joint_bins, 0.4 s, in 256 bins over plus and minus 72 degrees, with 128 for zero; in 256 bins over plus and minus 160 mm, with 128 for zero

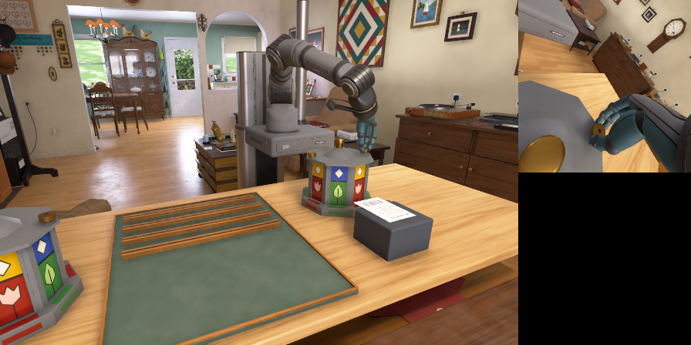R joints 34 55 47 71 -2 79 -108, 508 38 165, 0 -1 -100, -37 93 -1, 17, tips 13 22 104, 20 51 105, 6 52 104. Torso joints 582. Base. Camera 1178 -589 381, -87 38 -32, 40 92 -2

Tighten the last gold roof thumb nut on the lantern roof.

140 95 124 175 156 63 177 7 128 128 128 128 128 128 128 128 128 128 128 128 128
